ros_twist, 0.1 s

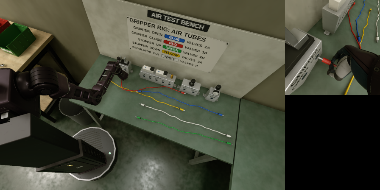R 347 -512 29, 50 8 -86, -59 -70 -40, 0, tips 14 29 91, 16 45 92, 6 38 54, -9 36 47, -18 35 43. Base. Camera -373 -423 1046, 44 -15 -89, -32 -95 1

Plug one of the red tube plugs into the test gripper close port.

twist: {linear: {x: 0.000, y: 0.000, z: 0.000}, angular: {x: 0.00, y: 0.00, z: 0.00}}
gripper: {position: 0.000}
thumb: {thumb_x: 0.000, thumb_y: 0.000, thumb_z: 0.000}
index: {index_x: 0.000, index_y: 0.000, index_z: 0.000}
middle: {middle_x: 0.000, middle_y: 0.000, middle_z: 0.000}
ring: {ring_x: 0.000, ring_y: 0.000, ring_z: 0.000}
little: {little_x: 0.000, little_y: 0.000, little_z: 0.000}
cmd_vel: {linear: {x: 0.000, y: 0.000}, angular: {z: 0.00}}
